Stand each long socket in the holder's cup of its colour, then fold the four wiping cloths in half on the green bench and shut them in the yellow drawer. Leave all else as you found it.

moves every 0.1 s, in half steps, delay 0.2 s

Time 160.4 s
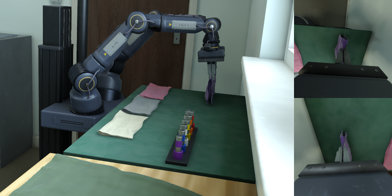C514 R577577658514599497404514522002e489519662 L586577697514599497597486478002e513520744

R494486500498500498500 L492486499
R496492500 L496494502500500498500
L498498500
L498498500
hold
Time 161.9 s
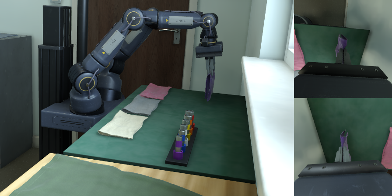C514 R576573658516599496404516522002e488517662 L584573697516599497596484478002e511519745

R493498485 L493498485
R491498483500500498500 L491498481500500498500
R492498477e492494497 L490500477
R488498471498500498500e490492495 L488500473498500496500
R487498465498500496500e487490489 L487498467
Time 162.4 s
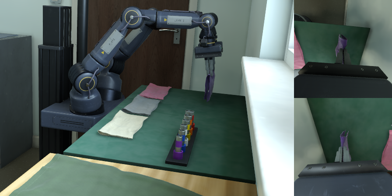C514 R574573654517598496404517522002e486516661 L583573693517599497596483479002e511519742

R485498459 L485496459498502496500
R483498457498500496500 L485498455
R484498453498500496500 L484498453498500496500
R482498452498500496500 L482498454498500496500
R482498452498500496500 L482498452498500496500
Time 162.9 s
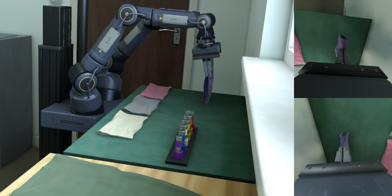C514 R571573643520598495405521522002e481512656 L579573682520598496595480478002e510519737

R482498452498500496500 L484498451498500496500
R484498453500500496500 L484498453498500494500
R484498453500500496500 L484498453
R482496450498500496500 L482496452498500496500
R482498452498500496500 L484498453498500496500
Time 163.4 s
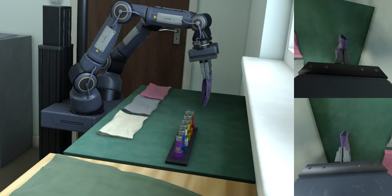C514 R567573630524597495405524522002e476510650 L575573669524597495595476478002e508521730

R484498453498500496500 L484498453498500496500
R484498453498500496500 L484498453498500496500
R483498455498500496500 L483498455498500496500
R482498454498500496500 L482500454498500496500
R482502454498500496500e491498487 L482502454498500496500
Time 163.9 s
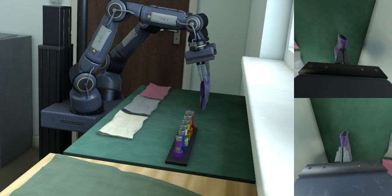C514 R563573617527596494406528521002e472508644 L571573656527596494594472479002e507524721

R482508454498500496500 L482508454498500496500
R481512458498500496500 L481514458500500496500
R479518464498500496500 L481516462498500496500
R476520468498500496500 L476522468498500494500
R473524482498500494500 L473524482498500494500
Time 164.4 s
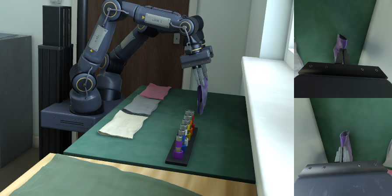C514 R558576605531595493407532521002e468507640 L567576644530595493593469479002e504527712

R468526496499500492500 L470526496499500492500
R465526505499500492500 L465526505499500492500
R461528509499500492500 L461528509499500492500
R461528511498500494500 L459528511496500494500
R459526511498500494500 L457526513496502494500
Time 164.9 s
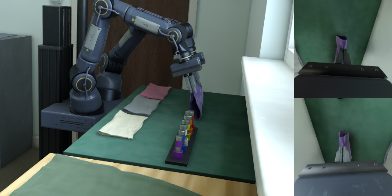C514 R550583603537593492410538520002e459505637 L559583642537593492590462479002e499522715

R459524513498500494500 L459524513498500494500
R457524513499500492500 L459524511498500494500
R459524511499500492500 L459524511498500494500
R457524511498500494500 L457524511499500492500
R457524511496500494500 L457526513499500492500
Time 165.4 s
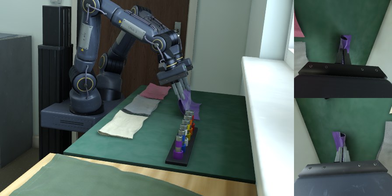C514 R539590606543590491412544520002e447503635 L548590645542590490588457480002e492515719

R457524511496500494500 L457524511498500494500
R461522511498500494500 L463522511498500494500
R465520511498500494500 L465520509498500494500
R469516510498500494500 L469518510498500496500
R471514508 L471514508500500496500
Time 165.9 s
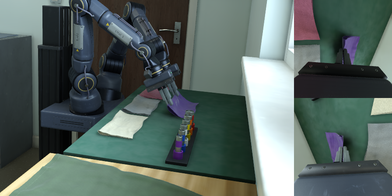C514 R529597608548587489415549519002e437503631 L538597647548587489585451481002e485512720

R477512506500500496500 L477512506500500496500
R482510505 L482510505498500496500
R486506505498500498500 L486508505
R490504505 L490504505
hold
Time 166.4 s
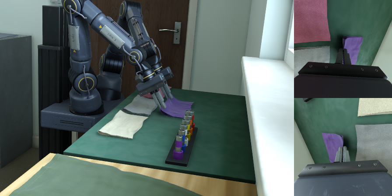C514 R523601609551585489417552519002e432503629 L532600648550586488583448481002e481510719

L498500502
hold
L498498502500500498500
R498498502500500498500
hold
hold
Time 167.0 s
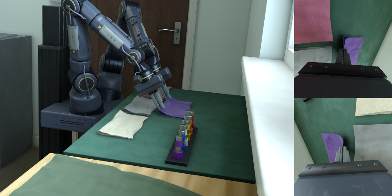C514 R523601610551585489417552519002e431504629 L531601648551585489583448481002e480510719

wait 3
R498496504 L500498504
hold
hold
R500498502 L498498502
hold
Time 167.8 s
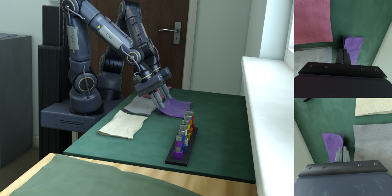C514 R522601610552585489417553519002e431504629 L531601649551585489583448481002e480510719

R500498502500500500516 L498498502500500500516
hold
hold
hold
hold
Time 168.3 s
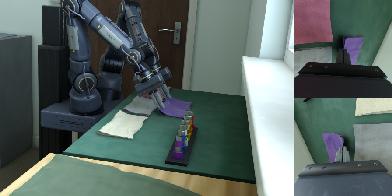C514 R523601610551585489417553519006e431504629 L531601649551585489583448481011e480510719

R498498502
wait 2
R496494502 L494492502
R492486503500500502503 L490484503500500502503
R486478505 L481474507
R481472507500502502504 L479466510500500504506
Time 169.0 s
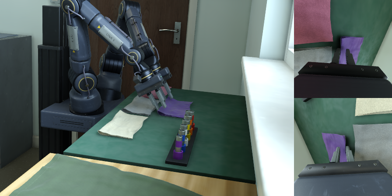C514 R522600610551585489417552519018e429504628 L531600649551585489583448481018e480510720

R475466512500502504500e446520472 L476458520500500506500
R475462518500500504504e444524468 L481456537501500510504
R478464530498500498500e446524472 L488458551503500512500
R481468541499500492504 L497462562503500514503
R484474547497500490500 L505470569503498514500
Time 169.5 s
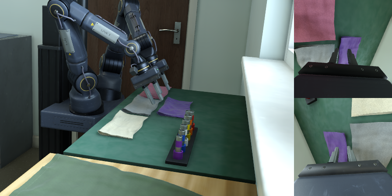C514 R517592613549586489416550519026e415509621 L526590654546588489586453480028e479505731

R488480549497500490500 L511478569503498512500
R496488554499500492500 L521486568503500510500
R504494556500500496500 L529494564503500508503
R510498557500500496500 L535498565501500508500
R512500557498500494504 L533498565501500508500
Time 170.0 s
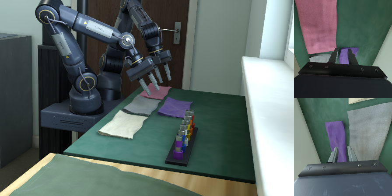C514 R514587625556582487420557518030e410512620 L529584671535593492591464480034e481503746

R511502559 L533498567501500508500
R511502559498498496505 L535500567503500508504
R511502559498498494500 L535500567503500508500
R512502557500500494500 L535498565502500506500
R512502557500500494500 L533498565502500506500
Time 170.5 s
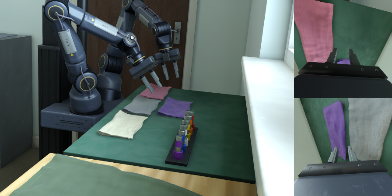C514 R517588640559579486423561517035e417508623 L539584688528596493593471479038e483503756

R512502557498500494500 L533500565501500508504
R510502557 L533500565501500508500
R510502557498500496504 L535498567503500508500
R512500555498500494500 L533498565503500508500
R512500555500500494500 L533498563502498506503
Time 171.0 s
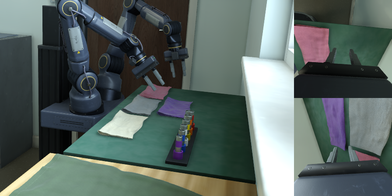C514 R521589655563576485425564517035e428504628 L548584705521598494595478478042e484504763

R508500547500500496500 L528498552502498506500
R505500537 L521498542502500504500
R504502526500498498500 L514500531502500504500
R503500518 L508498521
R501500508500500498500 L503498510
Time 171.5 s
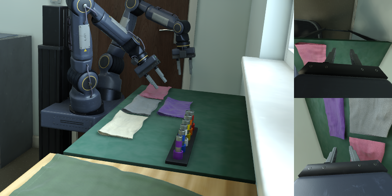C514 R524589667565574484428567517039e436502634 L555584719515599496596484478045e486505766

R500498502
hold
hold
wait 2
R498500498 L498500498
hold
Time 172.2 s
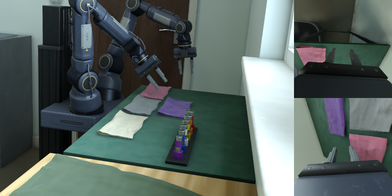C514 R524589669566573485429568517039e437502634 L556584721515599496597485479045e486505766

hold
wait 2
B496496500
B489489500
L496496498 B481480500
B475473500
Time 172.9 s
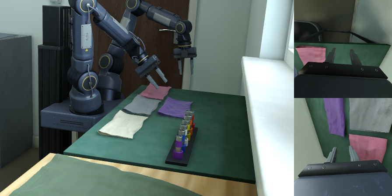C514 R523589668566574485428568516039e435502633 L556585721514599496597485479045e484505765

B468466500
B463461500
B458456500
R496498498 B456454500
B454451500
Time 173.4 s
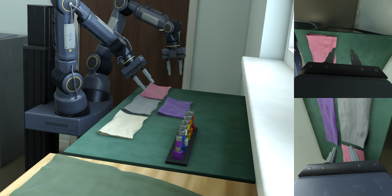C514 R503589655566573485429568517039e414502618 L536584707515599496597485479045e463505751

B453450500
B454451500
B456454500
B459457500
B465463500
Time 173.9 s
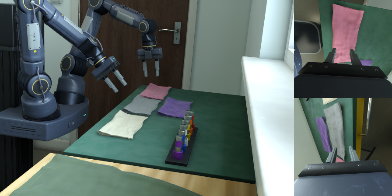C514 R474589635566573485429568517039e384502599 L506584687515599496597485479045e433505731

B470468501
B477475500
B483483500
B491491500
hold
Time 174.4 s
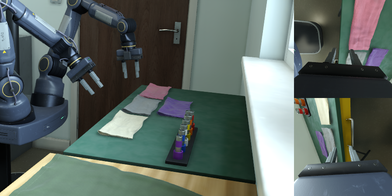C514 R454589621566573485429568517039e366502587 L486584674515599497596485479045e415505719

hold
hold
hold
hold
R500504500
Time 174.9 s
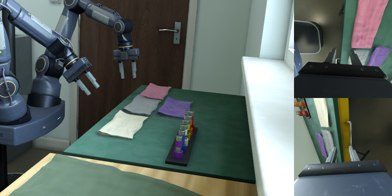C514 R453589621566573485429568517039e366502586 L485584673515599496597485479045e415505718

R502510500
R504518500500500502500
R506526500
R510538501502500502500
R514544501502500504500
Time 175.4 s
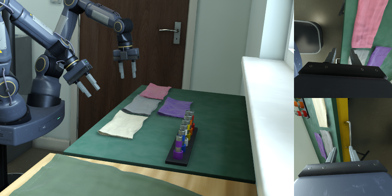C514 R454593621566574485428567517039e369501589 L485584673515599496597485479045e415505718

R514548501
R514550503500498504500
R514550503502498504500
R516548501502500504500
R518546497
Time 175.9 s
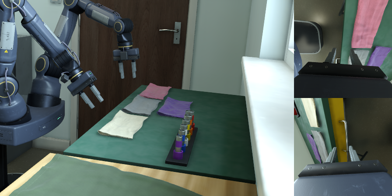C514 R458606621563576486425564517039e382502597 L485584673515599496597485479045e414505718

R522546498500500502500
R524544496
R526542496
R529540494
R529536494
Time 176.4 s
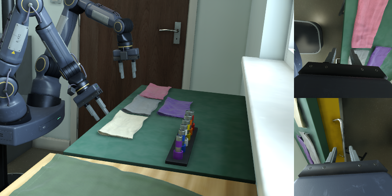C514 R464619620561578486424563517039e397506603 L485584673515599496597485479045e414505718

R523530494
R518524495
R514516497
R508510497
R504504498
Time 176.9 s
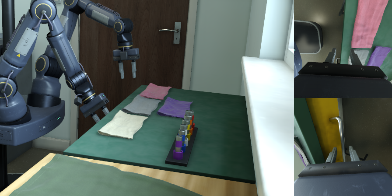C514 R470626619561578486424563517039e407511605 L485584673515599496597485479045e414505718

hold
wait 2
R496500500500500500486
R496500500500500500461
hold
hold
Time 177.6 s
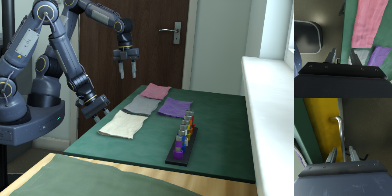C514 R471627619561578486424563517037e408511605 L485584673515599496597485479045e414505718

hold
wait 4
R496500502
R492500501502500500500
R488500503
R482500505
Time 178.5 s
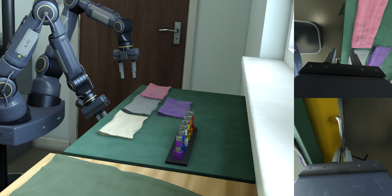C514 R471627619562578486424563517012e408511605 L485584673515599496597485479045e414505718

R475500506502500502500
R471500506
R467500507502500504500
R465500507e487492507
R463500509502500504500
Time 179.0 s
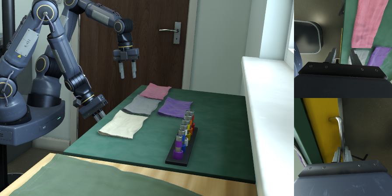C514 R468627619562577486424563517012e407511605 L485584673515599496597485479045e414505719

R459502509504500504500
R457502511
R455502510504500506500
R453502510
R453502512503500508500
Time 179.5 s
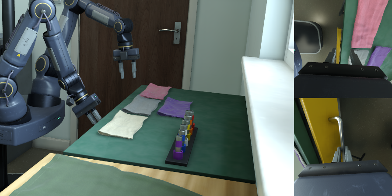C514 R459627621561578487423562517012e404509605 L485584673515599496597485479045e414505719

R451502512505500512500
R453504512505500514500
R451504512505500514500
R451504512507500517500
R451506512507500517500
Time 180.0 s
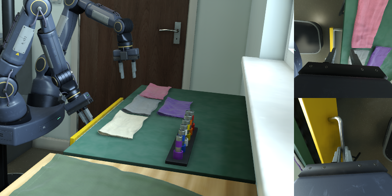C514 R449627624554583488419556518012e399506605 L485584673515599496597485479045e414505718

R451506512507502517500
R449506512505502516500
R451506512507500517500
R451506512507500519500
R449508512507500519500
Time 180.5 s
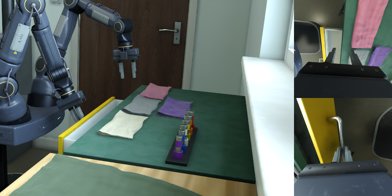C514 R439627626544589489413545519012e393504604 L485584673515599496597485479045e414505718

R451508512507502519500
R451508512507502519500
R451508512507502519500
R451508512507502519500
R453508510507502519500
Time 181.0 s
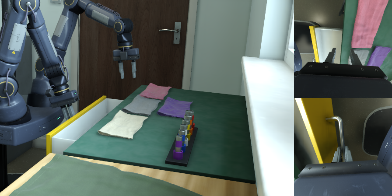C514 R428627628531595492408532520012e389503600 L485584673515599496597485479045e414505718

R455508510507502519500
R461508509507502515500
R463508509507502515500
R467508507505502512500
R471506508505502512500
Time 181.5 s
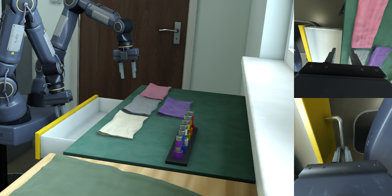C514 R418627631519598496404520521012e388503596 L485584673515599496597485479045e414505718

R473506506503502510500
R477506506503502508500
R482506505504502506500
R486506503
R488506503502502504500
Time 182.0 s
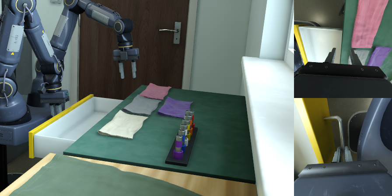C514 R413627632512599497403512521012e388504595 L485584673515599496597485479045e414505718

hold
hold
hold
R498500500500500500500
hold
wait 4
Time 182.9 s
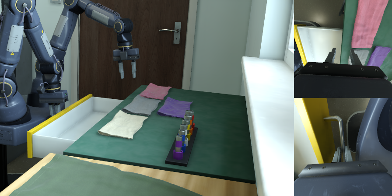C514 R412628632511599498403511521012e388504594 L485584673515599496597485479045e414505718

hold
hold
R498500500500500500518
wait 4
R500498500
hold
hold
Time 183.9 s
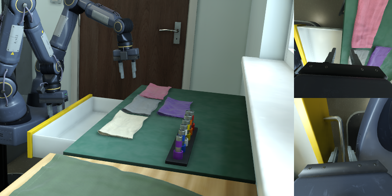C514 R412628632511599497403511521030e388504594 L485584673515599496597485479045e414505718

hold
R496498502502500502500
R494494502502502502500 L500500496
R494482502502502502500 L502500494
R496472502 L503500492500500502500
